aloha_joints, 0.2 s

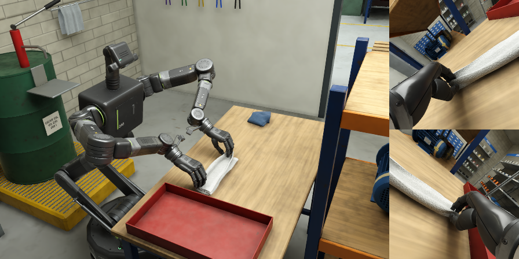R joints 113 35 -118 117 -150 71 -75, 567 -116 27, 32 -1 -95, 95 -3 32, 4, tips 17 44 121, 21 64 126, 5 62 125, -13 58 122, -28 59 109. L joints 116 35 -122 116 30 -64 105, 575 118 27, 32 -1 -95, -95 3 -32, 1, tips 18 -44 121, 20 -62 126, 4 -58 125, -13 -56 121, -28 -58 109. Torso joints 175. Base. Camera 1168 -1115 953, -45 74 -50, 87 50 -5
[2.025, 0.612, -2.131, 2.022, 0.522, -1.116, 1.827, 0.01, 0.018, -0.044, 0.121, 0.020, -0.062, 0.126, 0.004, -0.058, 0.125, -0.013, -0.056, 0.121, -0.028, -0.058, 0.109, 1.964, 0.610, -2.053, 2.045, -2.612, 1.235, -1.315, 0.04, 0.017, 0.044, 0.121, 0.021, 0.064, 0.126, 0.005, 0.062, 0.125, -0.013, 0.058, 0.122, -0.028, 0.059, 0.109, 0.175, 0.000, 0.000, 0.000]

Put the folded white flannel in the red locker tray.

[2.115, 0.601, -2.105, 1.946, 0.799, -1.038, 1.655, 0.00, 0.019, -0.064, 0.112, 0.020, -0.043, 0.119, 0.004, -0.052, 0.122, -0.013, -0.054, 0.121, -0.028, -0.056, 0.109, 2.060, 0.604, -2.031, 1.976, -2.368, 1.159, -1.452, 0.00, 0.019, 0.062, 0.112, 0.020, 0.045, 0.119, 0.005, 0.053, 0.121, -0.013, 0.056, 0.122, -0.028, 0.058, 0.109, 0.176, 0.000, 0.000, 0.000]
